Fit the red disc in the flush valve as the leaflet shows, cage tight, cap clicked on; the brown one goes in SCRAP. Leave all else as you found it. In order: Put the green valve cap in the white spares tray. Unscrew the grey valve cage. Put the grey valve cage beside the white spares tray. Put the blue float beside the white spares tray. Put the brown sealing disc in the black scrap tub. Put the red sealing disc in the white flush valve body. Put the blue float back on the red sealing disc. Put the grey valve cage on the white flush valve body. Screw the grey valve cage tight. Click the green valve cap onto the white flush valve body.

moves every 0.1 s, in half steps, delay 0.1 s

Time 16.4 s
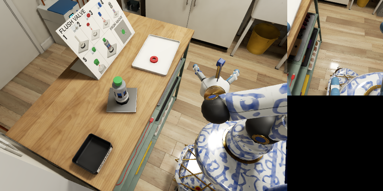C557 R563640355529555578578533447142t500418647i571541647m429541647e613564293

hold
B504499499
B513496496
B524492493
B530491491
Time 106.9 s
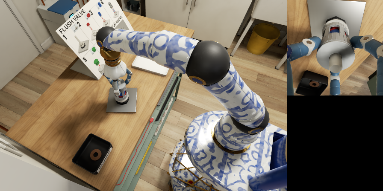C557 R471662368500600500587500451054t500466646i530518646m469518647e534579320

R500502500500496500500t500498500i502502500m498502500
R500502500500482500500t500497500i503502500m498502500
R500500500500466500500
R502498501500444500500t500498500
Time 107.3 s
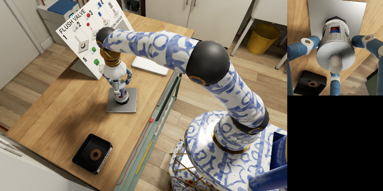C557 R471663368500600500590500455059t500464646i533520646m467519647e534579321

R502498501500424500500t500498500i501500500m499500500
R502500501500408500500
R500500500500396500500t500498501
R500498500500392500500
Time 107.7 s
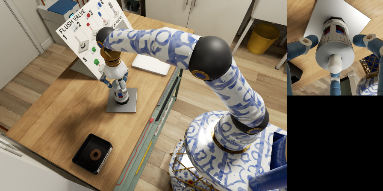C557 R471663368500600500600500505062t500461646i534520646m466520647e535578324

R500498500500390500500
R502500501500390500500
R502500501500390500500
R500498500499390502500
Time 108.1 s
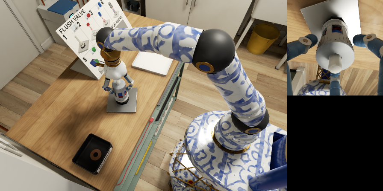C557 R471663368501600500567499575063t500460647i534520646m466520647e538577328

R500500500498390499500
R500500500500388500500
R500500500500390500500
R501498498500390500500
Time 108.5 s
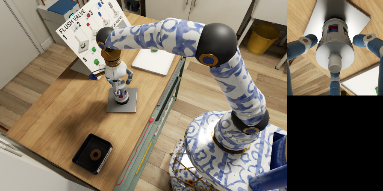C557 R471663368500600500493500600063t500460647i534520646m466520647e540576332

R500498500500390500500
R500500500498390499500
R500500500498390499500
R499500502500390500500
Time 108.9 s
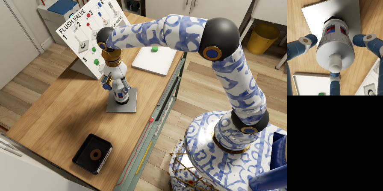C557 R471663367500600500424500564063t500460647i534520646m466520647e542576335

R500500500500390500500
R502500501500390500500
R500500500500390500500
R500498500500390500500
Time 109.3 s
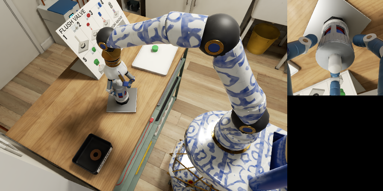C557 R471663367500600500400500491063t500460647i534520646m466520647e543576339

R500498500500390500500
R500500500500390500500
R500500500500390500500
R500500500500390500500
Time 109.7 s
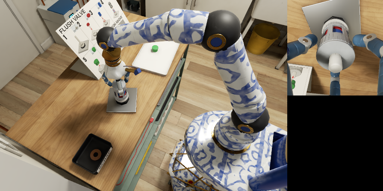C557 R471663367500600500437500422063t500460647i534520646m466520647e544576343

R502500501500390500500
R502500501500390500500
R500500500500390500500
R500500500500390500500
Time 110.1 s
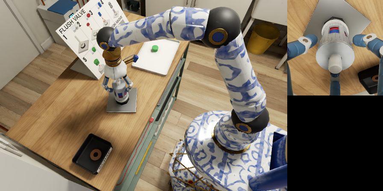C557 R471663367500600500512500401063t500460647i534520646m466520647e546576347

R500500500500394500500
R500498500500404500500
R500498500500418500500
R500500500500438500500
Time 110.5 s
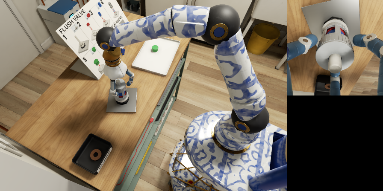C557 R471663367501600500577499436063t500460647i534520646m466520647e547578351

R500500500500458500500
R500500500500480500500
hold
hold
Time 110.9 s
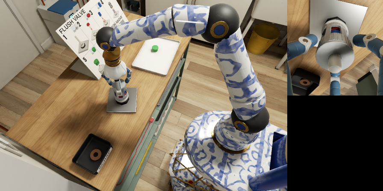C557 R471663367501600500594499465063t500460647i534520646m466520647e548578353

Rt500503500i498498500m503499500
Rt500506500i496497500m505498500
hold
Rt500506500i496498500m504497500
Rt500501500i496498500m500499500
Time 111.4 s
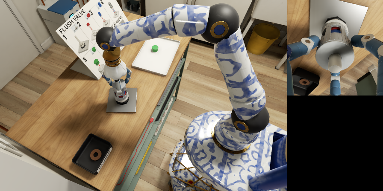C557 R471663367501600500594499465056t500464647i531518646m469518647e548578353

Rt500502499i499500500m501499499
Rt500512496i488493496m514492495
Rt500522492i476486489m527484488
R500500500500502500500t500529488i467481482m534480482
R502498501500516500500
R500498500500534500500
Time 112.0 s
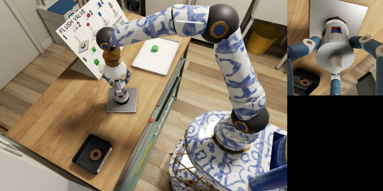C557 R471663367501600500593499463050t500467646i528516646m471518646e547578353

R500498500500556500500i469482483
R500498500500574500500m532479482
R501498498500590500500
R500498500500602500500
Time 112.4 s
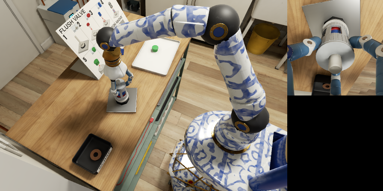C557 R471663367501600500568499427050t500467646i529516646m471518646e547578351

R500498500500606500500
R500498500500608500500
R500498500500608500500
R500498500500608500500
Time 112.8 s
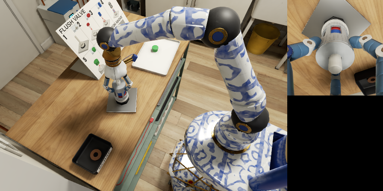C557 R471663367500600500499500400050t500467646i529516646m471518646e546577347

R500498500500608500500
R500498500500608500500
R500498500500608500500
R500498500500608500500
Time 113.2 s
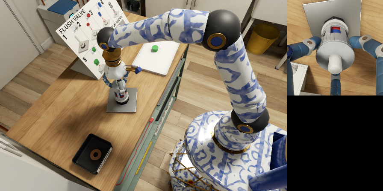C557 R471663367500600500429500430050t500467646i529516646m471518646e545576343

R500498500500606500500
R500498500500606500500
R500500500500608500500i468483483m531478482
R500500500500608500500
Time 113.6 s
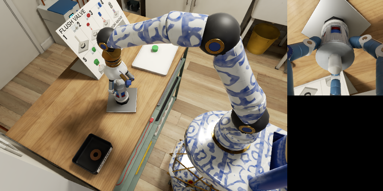C557 R471663367500600500400500499050t500467646i529516646m471518646e543576339

R502498501500608500500
R501498503500608500500
R502500501500608500500
R502500501500608500500
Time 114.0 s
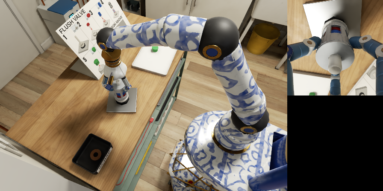C557 R471663367500600500428500570050t500467646i528516646m471517646e542576336

R502500501500608500500
R502500501500608500500
R502500501500608500500
R502500501500608500500
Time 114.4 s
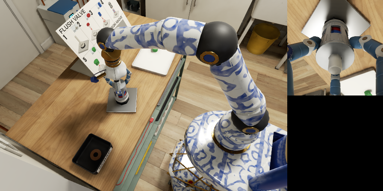C557 R471663367500600500498500600050t500467646i528516646m471517646e540576332

R502500501500608500500
R503500499500608500500
R503500499500608500500
R503500499501606498500
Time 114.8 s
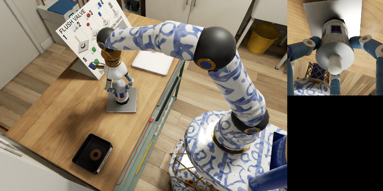C557 R471663368500600500569500573050t500467646i528516646m471517646e538577329

R503500499501596498500
R503500499500582500500
R503500499500566500500
R501500498500554500500
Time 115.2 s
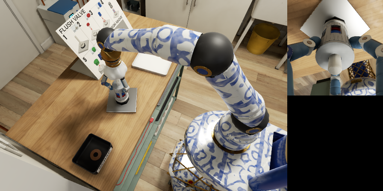C557 R471663368500600500599500515050t500467646i528516646m471517646e536577325

R501500498500542500500
R501500498500534500500
R501500498500530500500
R500500500500528500500
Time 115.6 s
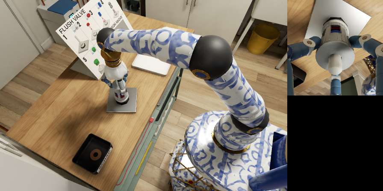C557 R471663367500600500599500487050t500467646i529515646m472518646e535578323

R502500501500528500500i467485483m529476483e492506488
R500500500500528500500
R501500498500522500500
R500500500500516500500
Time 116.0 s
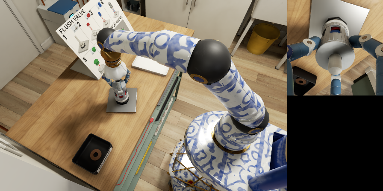C557 R471663367500600500595500468050t500467646i529515646m472518646e534579321

R500500500500512500500
R500500500500498500500i465487483m528474483
hold
hold
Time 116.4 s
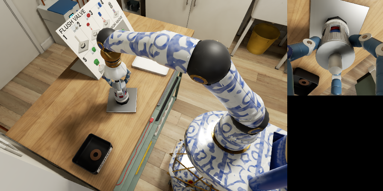C557 R471663367500600500594500467050t500467646i530515646m473519646e534579321

hold
Ri464487482m527474482
Rt500521492i473488488m523483488
Rt500507498i490496497m508492497
R500500500500500500500t500499500i500500501m500500501
Rt500499500i501501500m499500500
Rt500499500i501501500m499501500
Rt500498500i501501500m498501500
R500498500i501501500m498500500
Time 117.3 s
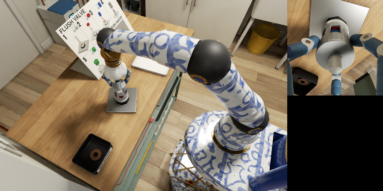C557 R471663367500600500595500467056t500464646i533516646m471520646e534579321

R500488500
R500474500
R502450501i500501500m499500500
R502430501i500502500m498499500
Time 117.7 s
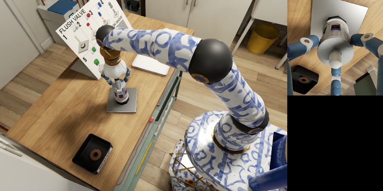C557 R471660367500600500594500467058t500463646i533517646m469520647e535578321

R504434506500498500500
R509452515500496500500
R521478540500494500500
R536498566500490500500
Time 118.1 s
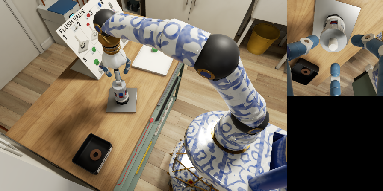C557 R472648370499600500595501469059t500463646i533518646m467519647e538576322

R548514589500488500500
R551524597500488500500t500499500
R551530597500488500500
R551532597501486498500
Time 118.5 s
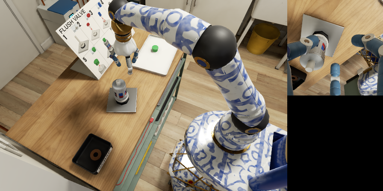C557 R482651388499600500597501477060t500462646i533518646m467519647e539576329

R553536598501486498500
R552536595502486501500
R552538595502486501500
R552538595502486501500
